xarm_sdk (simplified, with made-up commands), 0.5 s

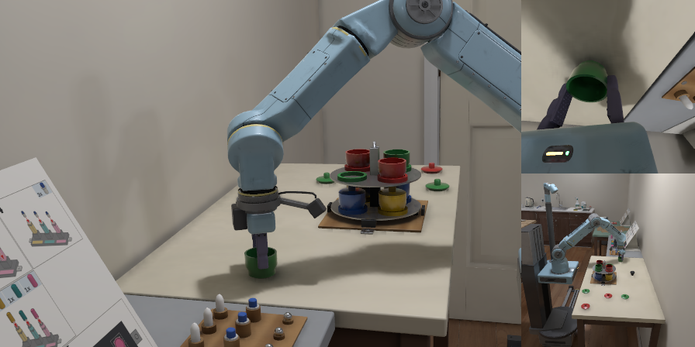R 588 207 895, 0 -1 -100, -42 91 0, 52. Base. Camera 265 1160 1287, 31 -92 -24, -95 -30 -6
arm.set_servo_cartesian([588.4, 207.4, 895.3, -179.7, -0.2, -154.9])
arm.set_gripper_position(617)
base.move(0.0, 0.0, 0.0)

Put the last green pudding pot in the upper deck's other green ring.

arm.set_servo_cartesian([581.0, 187.3, 926.9, -179.7, -0.2, -154.2])
arm.set_gripper_position(501)
base.move(0.0, -0.1, 0.0)
